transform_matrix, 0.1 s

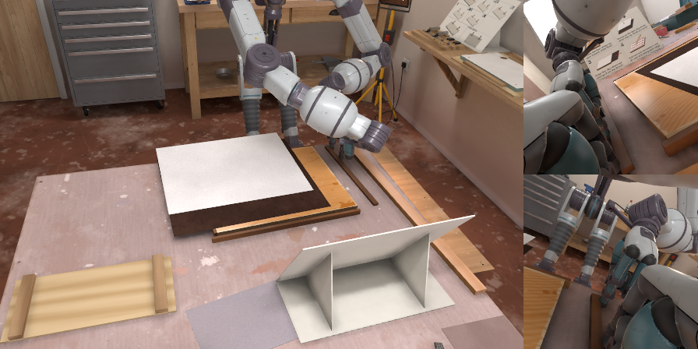R 581 124 776, -27 -8 -96, -95 21 24, 0, tips 29 54 100, 26 61 154, 9 54 93. L 494 118 775, 31 -12 -94, -95 -3 -31, 0, tips 30 -54 100, 26 -60 154, 9 -54 93. Base. Camera 1878 -522 1678, -79 20 -57, 24 97 2
right matrix: -0.184 -0.946 -0.267 0.581 -0.974 0.213 -0.082 0.124 0.134 0.245 -0.960 0.776; gripper: 0.000; thumb: 0.029 0.054 0.100; index: 0.026 0.061 0.154; middle: 0.009 0.054 0.093
left matrix: -0.011 -0.950 0.311 0.494 -0.992 -0.027 -0.119 0.118 0.122 -0.310 -0.943 0.775; gripper: 0.000; thumb: 0.030 -0.054 0.100; index: 0.026 -0.060 0.154; middle: 0.009 -0.054 0.093
base: 0.000 0.000 0.000

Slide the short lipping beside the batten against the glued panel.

right matrix: -0.183 -0.946 -0.266 0.581 -0.973 0.213 -0.088 0.114 0.140 0.243 -0.960 0.771; thumb: 0.030 0.055 0.100; index: 0.026 0.056 0.152; middle: 0.008 0.054 0.092
left matrix: -0.015 -0.952 0.307 0.495 -0.992 -0.025 -0.126 0.109 0.127 -0.306 -0.943 0.772; thumb: 0.030 -0.055 0.100; index: 0.026 -0.058 0.153; middle: 0.009 -0.055 0.093
